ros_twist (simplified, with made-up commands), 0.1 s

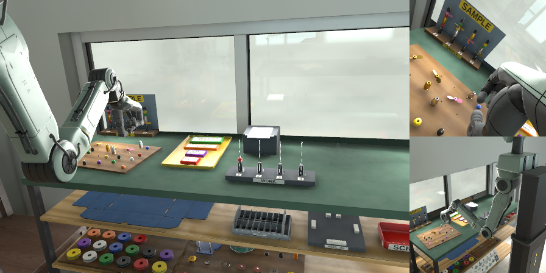R 637 101 87, 5 0 -100, 100 6 5, 6, tips 22 38 129, 24 74 131, 8 52 89, -14 48 80. Base. Camera -364 -591 466, 88 35 -32, 35 -94 -6

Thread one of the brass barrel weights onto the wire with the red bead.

twist: {linear: {x: 0.032, y: 0.225, z: -0.035}, angular: {x: 0.00, y: 0.00, z: 0.00}}
gripper: {position: 0.006}
thumb: {thumb_x: 0.000, thumb_y: 0.000, thumb_z: 0.000}
index: {index_x: 0.000, index_y: 0.000, index_z: 0.000}
middle: {middle_x: 0.000, middle_y: 0.000, middle_z: 0.000}
ring: {ring_x: 0.000, ring_y: 0.000, ring_z: 0.000}
cmd_vel: {linear: {x: 0.000, y: 0.000}, angular: {z: 0.00}}
